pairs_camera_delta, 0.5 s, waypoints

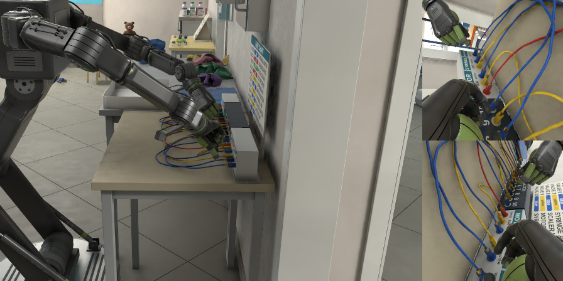R 23 45 1412, 56 78 28, 0 -34 94, 17, tips 17 25 107, 17 69 108, 6 44 75, -10 41 66, -22 39 59. L 9 -56 1678, 55 77 33, -8 -34 94, 16, tips 17 -26 106, 17 -70 108, 6 -43 74, -10 -40 66, -21 -39 59. Base. Camera 597, 3 -94 -34

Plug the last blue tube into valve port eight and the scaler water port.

R: position x=-76 y=-71 z=-14 rotation rx=+0.0 ry=+4.7 rz=+6.1 grip=+8 thumb thumb_x=+0 thumb_y=-6 thumb_z=+0 index index_x=-1 index_y=+5 index_z=+0 middle middle_x=+0 middle_y=+0 middle_z=+0 ring ring_x=+0 ring_y=+0 ring_z=+0 little little_x=+0 little_y=+0 little_z=+0 | L: position x=-88 y=-67 z=+0 rotation rx=-0.2 ry=-7.2 rz=+1.8 grip=+9 thumb thumb_x=-1 thumb_y=+7 thumb_z=+0 index index_x=+0 index_y=-4 index_z=-1 middle middle_x=+0 middle_y=+0 middle_z=+0 ring ring_x=+0 ring_y=+0 ring_z=+0 little little_x=+0 little_y=+0 little_z=+0 | base forward=+0 left=+0 turn_left=+0.0
